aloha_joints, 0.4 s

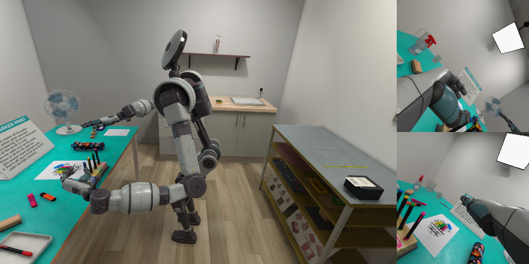R joints 80 35 -79 125 10 -57 63, 625 123 191, 34 30 -89, 72 52 46, 36, tips 73 128 92, 38 178 119, 6 189 126. L joints -3 22 45 107 120 -53 8, 467 529 191, 51 -86 1, -86 -51 -5, 40, tips 21 -27 153, 34 -88 154, 10 -88 155. Torso joints 467. Base. Camera -258 1206 810, 15 -90 -42, -98 -19 5
[-0.048, 0.384, 0.780, 1.873, 2.096, -0.933, 0.138, 0.34, 0.021, -0.027, 0.153, 0.034, -0.088, 0.154, 0.010, -0.088, 0.155, 1.395, 0.609, -1.375, 2.176, 0.167, -0.987, 1.093, 0.30, 0.073, 0.128, 0.092, 0.038, 0.178, 0.119, 0.006, 0.189, 0.126, 0.467, 0.000, 0.000, 0.000]

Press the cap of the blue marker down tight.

done
